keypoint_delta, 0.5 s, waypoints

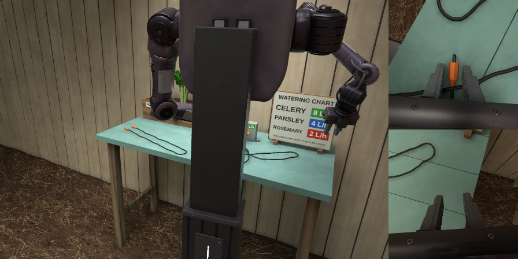R 563 374 1032, 6 85 52, 99 0 -12, 28. L 63 557 1218, -47 88 3, 7 0 100, 25. Base. Camera 1394, 1 35 94, 100 -3 0

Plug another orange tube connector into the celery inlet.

R500500500 L500500501499500473502500523 B500499500
